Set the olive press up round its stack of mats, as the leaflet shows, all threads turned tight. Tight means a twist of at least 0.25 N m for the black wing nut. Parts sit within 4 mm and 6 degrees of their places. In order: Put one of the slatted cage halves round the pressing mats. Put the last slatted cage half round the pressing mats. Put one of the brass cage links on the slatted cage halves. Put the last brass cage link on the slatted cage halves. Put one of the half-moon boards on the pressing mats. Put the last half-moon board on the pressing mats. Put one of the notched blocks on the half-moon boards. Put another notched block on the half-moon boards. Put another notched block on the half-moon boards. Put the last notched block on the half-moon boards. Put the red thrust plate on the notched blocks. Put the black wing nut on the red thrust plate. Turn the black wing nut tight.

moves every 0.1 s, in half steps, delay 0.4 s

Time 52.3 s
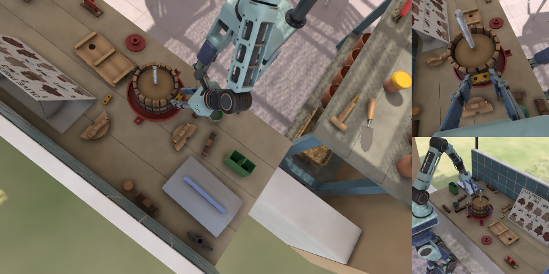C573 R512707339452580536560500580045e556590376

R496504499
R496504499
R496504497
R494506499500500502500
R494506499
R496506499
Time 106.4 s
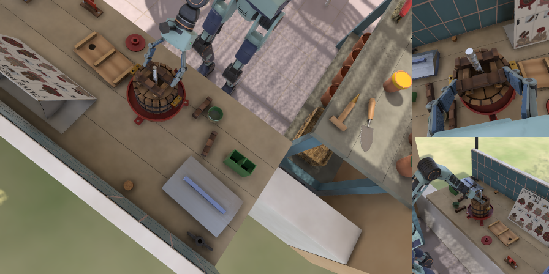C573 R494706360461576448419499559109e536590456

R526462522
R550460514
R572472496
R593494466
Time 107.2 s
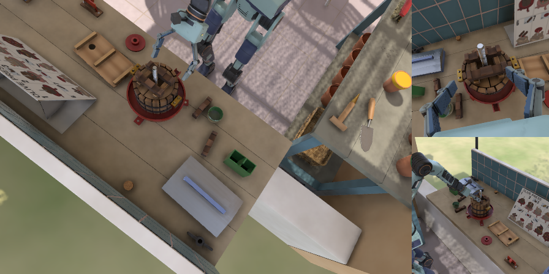C573 R504698363461576448419499559121e547582459

R590578441498494502500e467574410
R592584441493486503500e467586412
R587580442491478504500e474588417
R579578443489476504500
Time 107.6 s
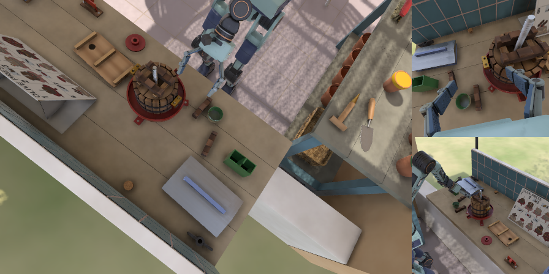C573 R528704350461576448419499559121e546587445

R560576445491480502500
R529562457494488501500
R504542472496494501500
R492522488
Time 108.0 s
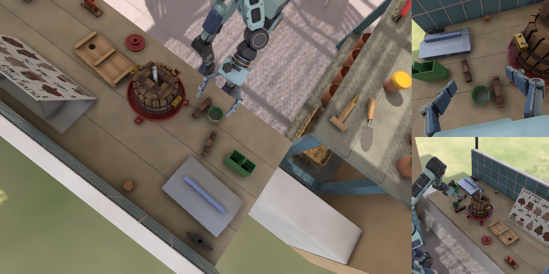C573 R547721337464573442414499551121e540604426

hold
R498498500
hold
hold
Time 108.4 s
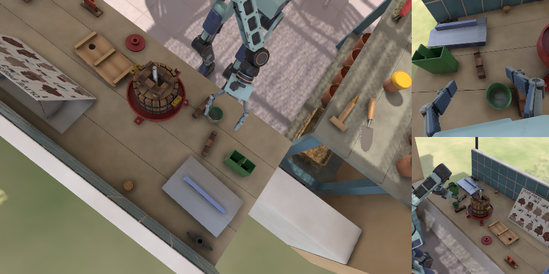C573 R555735327469570436410499543121e538620415

R498502498500500500460
R495512483500500500460
R488526467500500500460
R484538458500500500460
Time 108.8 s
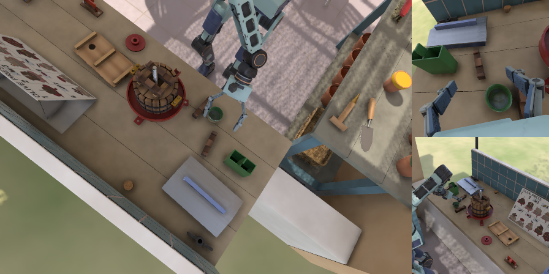C573 R554736327469570435410500543121e538620415

R482544458500502500460
R483540464500502500461
R487530473
R493516486
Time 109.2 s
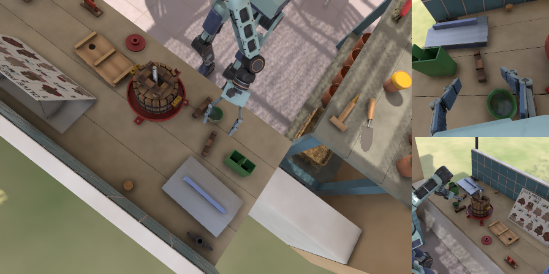C573 R552741321469570435410500543088e538626412

R499504496
hold
hold
R500500500500500500464
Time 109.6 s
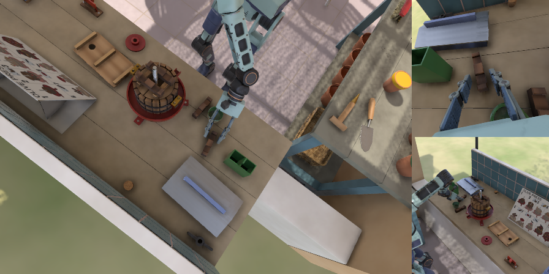C573 R549747315468570436410500544049e539633408

hold
hold
hold
hold
hold
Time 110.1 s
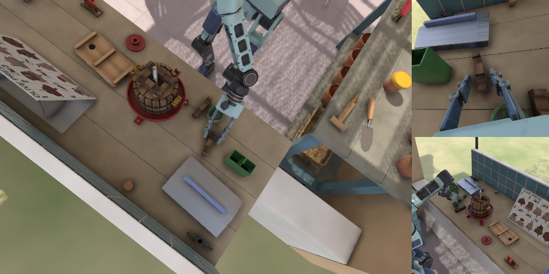C573 R549747315469570436410500544042e539633408

hold
hold
R500496500
R497474504
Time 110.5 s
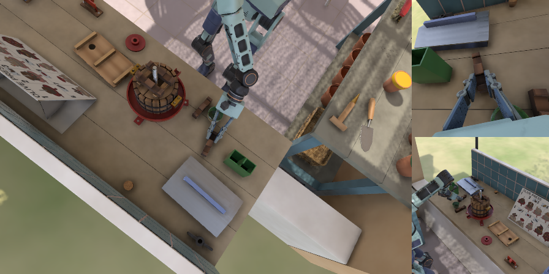C573 R549747315469570436410500544023e539633408

R490446508
R470422527500502500500
R450410547500506498500
R435408560500508498500
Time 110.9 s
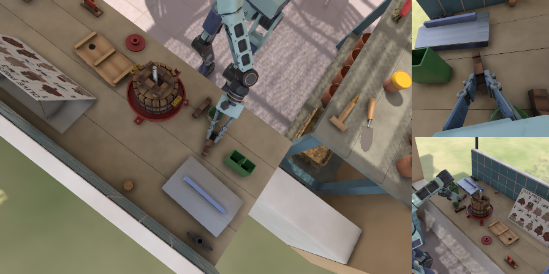C573 R549745315469570436410500544023e539631409

R428408563500510500500
R424408562500510500500
R424408562500510500500
R422406562500510500500
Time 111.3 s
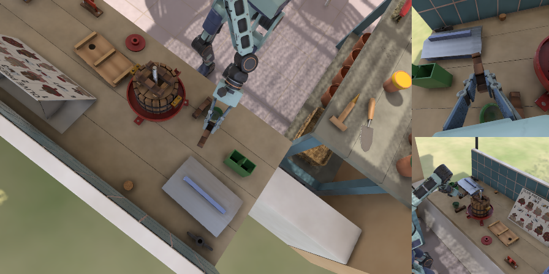C573 R540727324467570437412500547023e536614421

R422408562500510502500
R422414564502510502500
R421424568502510500500
R428442561500508500500
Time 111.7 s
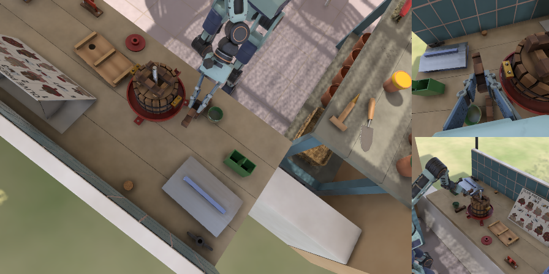C573 R526710336463570439415501552023e537599435

R441466549
R459496532500504500500
R478518518
R491518506
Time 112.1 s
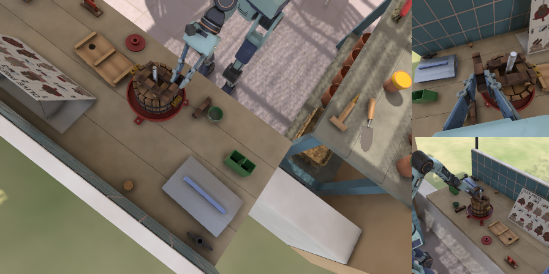C573 R507691352459570442419500558023e549582455

R498506502500500502500
hold
hold
hold
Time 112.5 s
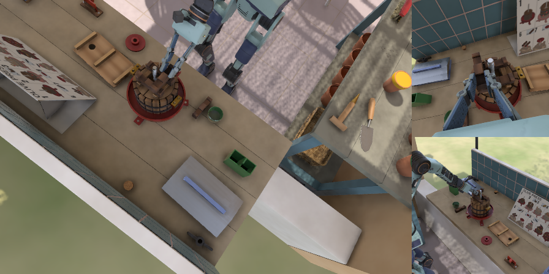C573 R501692357458570443420500560023e547582458

R498502500
R498504500500502502500
R498506502
R500508502500500502500
R500508500500500502500
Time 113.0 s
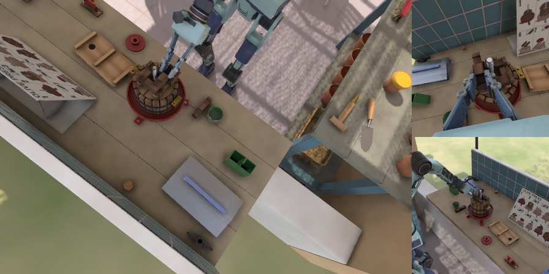C573 R501692357457570443420500560023e547582458

R500508500
R502508500
R500508500
R500508500
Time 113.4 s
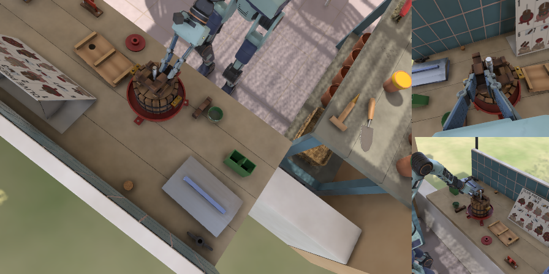C573 R501693357456569443420499560023e545583458

R500508500
R500508502
R500508500
R500508500
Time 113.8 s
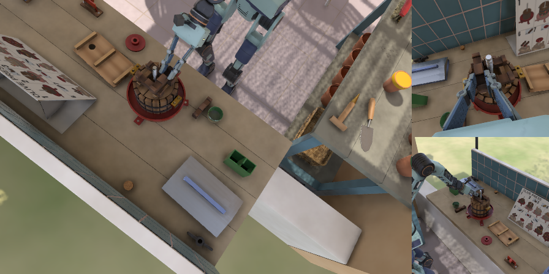C573 R501695357456569443420499560023e543585458

R500500500
hold
hold
hold
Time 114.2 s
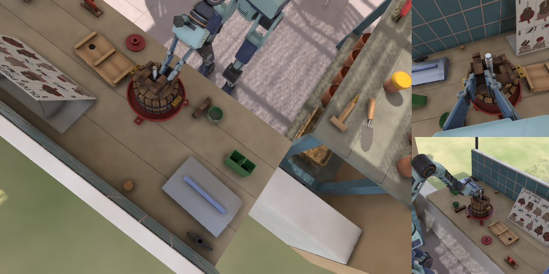C573 R501696357456569443420499560023e542585458

hold
hold
R500500500500500500517
hold
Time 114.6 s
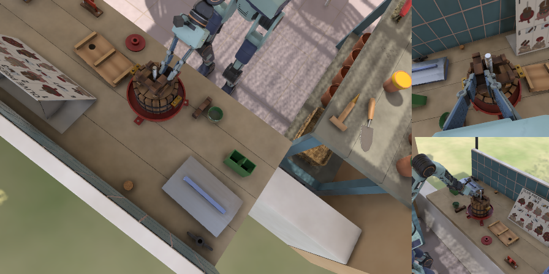C573 R501696357456569443420499560023e542585458

hold
hold
R505494505
R516478520
R532468531
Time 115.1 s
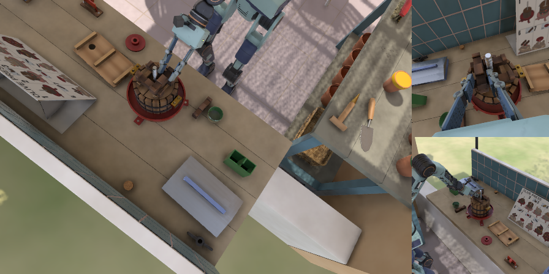C573 R501696357456569443420499560040e542585458

R556476536502500498500
R579502532505502495500
R600534522512504490500
R609562514515504487500
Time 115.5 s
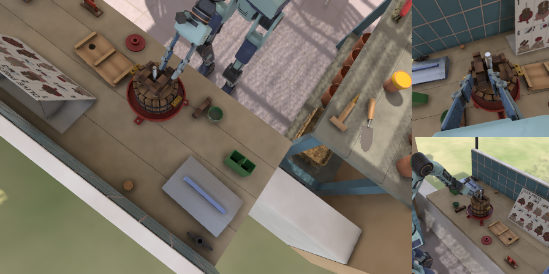C573 R505692361456569443420499560040e548581461

R605580513515502487500
R599592514513502488500
R594596509
R584598499
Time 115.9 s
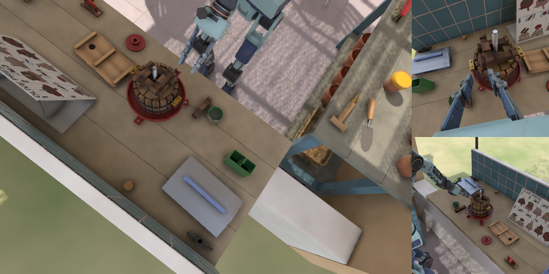C573 R525698366459575449421499562040e556578458

R570598488
R548588483
R520568484
R500542488
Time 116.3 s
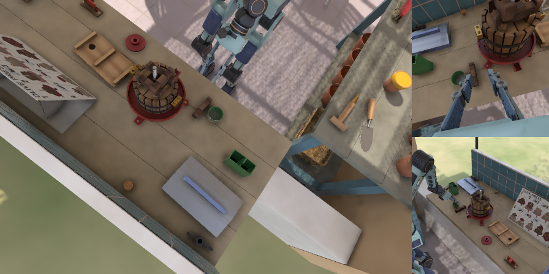C573 R543716368462580453422500562040e549585447

R495518493
hold
hold
hold
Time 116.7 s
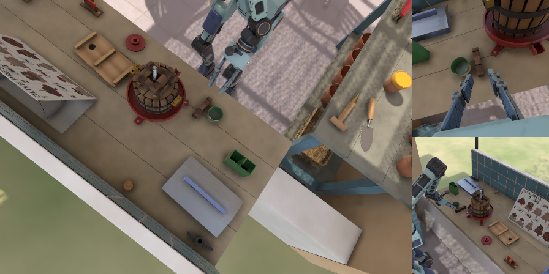C573 R551733364462580453422500562040e539604427

hold
R494516489
R488534479
R482550470
R480550469500502500500
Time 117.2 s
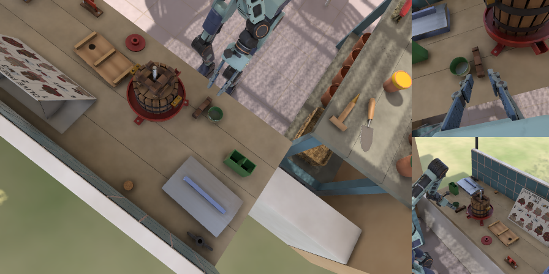C573 R551734364463580453422500562040e539605427

R483542474
R484534480
R490518490
hold
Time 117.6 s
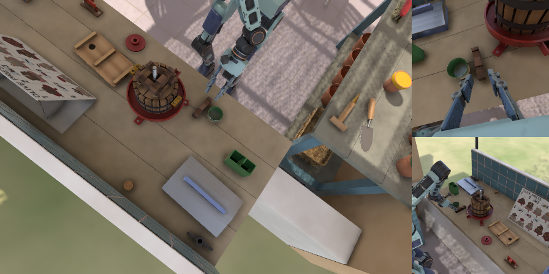C573 R548742359462580453422500563040e536614421

hold
hold
R500500500500500500472
hold
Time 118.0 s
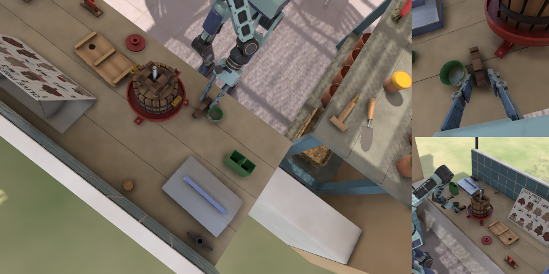C573 R545748356462580453422500563040e534619419

hold
hold
hold
hold
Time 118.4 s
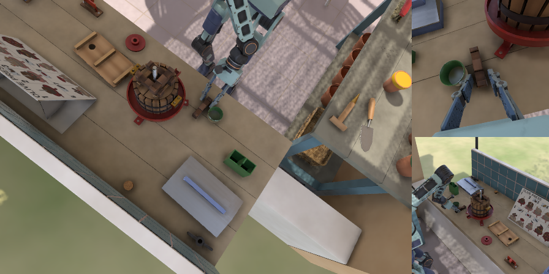C573 R545747356462580453422500563035e534618419

R500496500
R498476500
R495450497
R485418493
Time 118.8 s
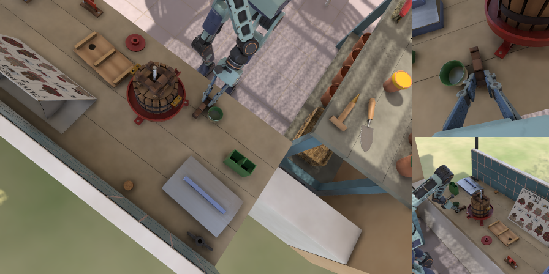C573 R545747356462580453422500563023e534618419

R474396489
R462384486
R458384485e542412574
R454384487e547422573
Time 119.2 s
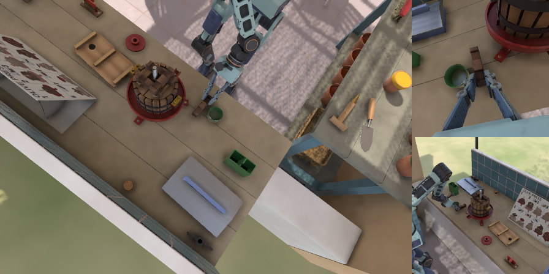C573 R543737355462580453422500563023e537609424

R449382488e551430570
R442384492e545442568
R436392501
R428400514500498500500
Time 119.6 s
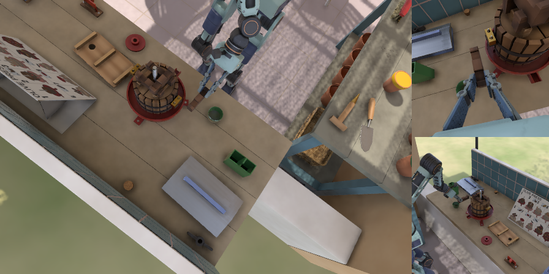C573 R534712352462580454422500563023e546590440

R417406526
R409418539
R405436548500498500500
R404454552500496500500
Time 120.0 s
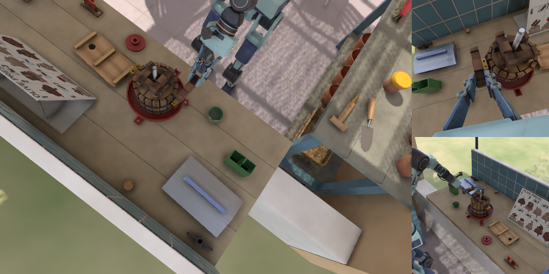C573 R521689353462580454422500563023e554579455

R408472553
R429506539500498502500
R452536523500498502500
R473566511500498502500
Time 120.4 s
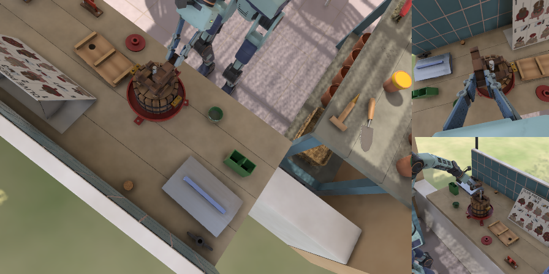C573 R503675361463580453422500562023e553577466

R489584504
R502574498
R507552495
R507526497502500500500e493506484
